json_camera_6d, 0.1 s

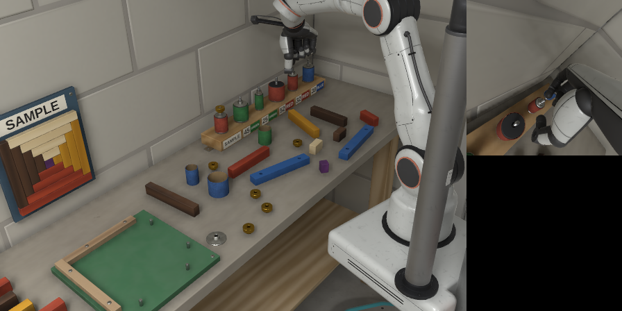R 194 -289 1753, 5 84 54, 27 -53 80, 28, tips 23 32 155, 23 101 157, 9 62 105, -14 57 93, -30 55 84. Base. Camera 832, -5 -84 -54
{"arm": {"position": [0.194, -0.289, 1.753], "rotation": [-0.962, -0.104, 0.253, 0.269, -0.529, 0.805], "gripper": 0.028, "thumb": [0.023, 0.032, 0.155], "index": [0.023, 0.101, 0.157], "middle": [0.009, 0.062, 0.105], "ring": [-0.014, 0.057, 0.093], "little": [-0.030, 0.055, 0.084]}, "base": [0.000, 0.000, 0.000]}

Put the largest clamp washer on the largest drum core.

{"arm": {"position": [0.175, -0.265, 1.710], "rotation": [-0.973, -0.080, 0.218, 0.227, -0.533, 0.815], "gripper": 0.028, "thumb": [0.023, 0.032, 0.155], "index": [0.023, 0.101, 0.157], "middle": [0.009, 0.062, 0.105], "ring": [-0.014, 0.057, 0.093], "little": [-0.030, 0.055, 0.084]}, "base": [0.000, 0.000, 0.000]}
